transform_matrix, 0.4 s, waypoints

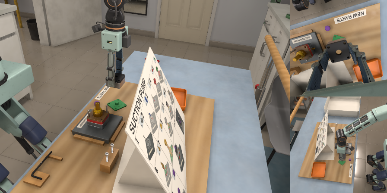R 481 145 140, 0 0 -100, 1 100 0, 57. Base. Camera 778 -587 569, -20 82 -54, 96 27 6
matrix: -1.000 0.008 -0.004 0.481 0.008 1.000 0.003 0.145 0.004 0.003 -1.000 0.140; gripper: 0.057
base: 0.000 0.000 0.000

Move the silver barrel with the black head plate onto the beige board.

matrix: -1.000 0.005 -0.001 0.540 0.005 1.000 0.009 0.209 0.001 0.009 -1.000 0.100; gripper: 0.045
